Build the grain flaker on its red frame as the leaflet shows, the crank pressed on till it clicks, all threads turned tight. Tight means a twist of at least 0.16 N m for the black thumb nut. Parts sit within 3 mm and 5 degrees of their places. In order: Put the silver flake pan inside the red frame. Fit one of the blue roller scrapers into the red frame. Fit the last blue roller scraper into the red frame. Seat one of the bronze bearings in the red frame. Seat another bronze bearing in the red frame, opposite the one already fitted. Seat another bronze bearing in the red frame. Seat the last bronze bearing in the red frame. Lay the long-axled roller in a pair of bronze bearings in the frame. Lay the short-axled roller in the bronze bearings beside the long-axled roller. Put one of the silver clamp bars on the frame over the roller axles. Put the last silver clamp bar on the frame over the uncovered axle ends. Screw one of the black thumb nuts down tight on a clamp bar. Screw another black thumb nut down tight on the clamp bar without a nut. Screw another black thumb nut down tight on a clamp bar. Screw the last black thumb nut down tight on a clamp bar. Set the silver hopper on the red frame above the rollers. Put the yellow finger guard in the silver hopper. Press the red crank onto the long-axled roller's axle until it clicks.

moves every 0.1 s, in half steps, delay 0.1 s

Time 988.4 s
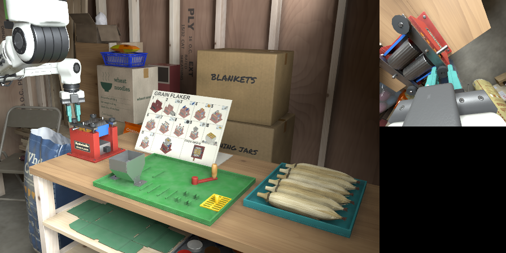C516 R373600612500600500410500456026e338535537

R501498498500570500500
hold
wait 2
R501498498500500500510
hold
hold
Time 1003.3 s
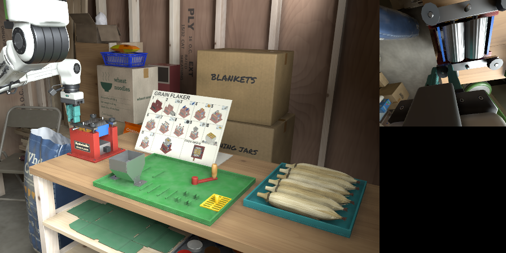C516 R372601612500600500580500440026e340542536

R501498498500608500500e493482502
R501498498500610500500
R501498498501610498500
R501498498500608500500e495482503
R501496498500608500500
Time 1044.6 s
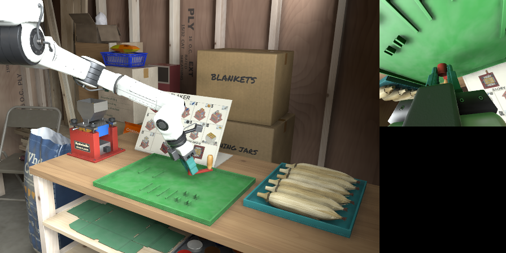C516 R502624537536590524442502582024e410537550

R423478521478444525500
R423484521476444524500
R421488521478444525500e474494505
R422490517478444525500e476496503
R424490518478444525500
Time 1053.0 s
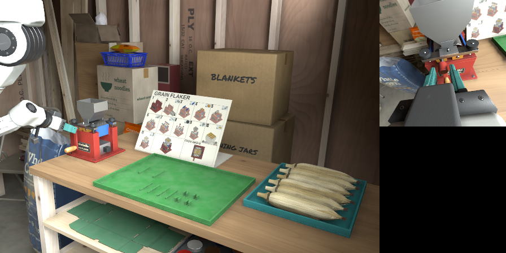C516 R374605597545549575585501448035e331579473

R474440455499502502540
R474422455500502500540
R473416457500500500540
R476422460500500500532e467462472
R481438472
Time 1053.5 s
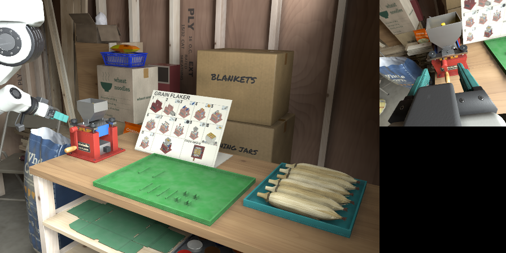C516 R367588585545549575585502448076e325574462

R487458482
R496480491
hold
hold
R500500500
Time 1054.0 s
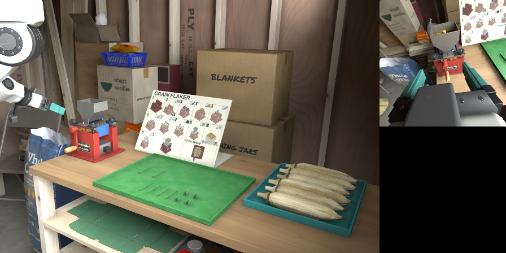C516 R365580581545549575585502448094e320569459

hold
hold
hold
hold
hold
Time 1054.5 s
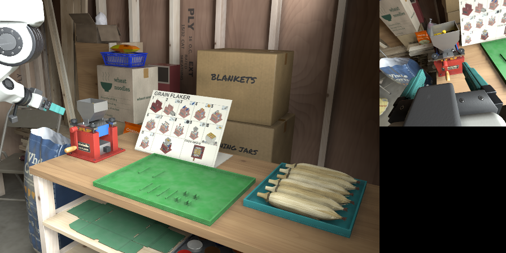C516 R365580581545549575585502448094e321569459

done
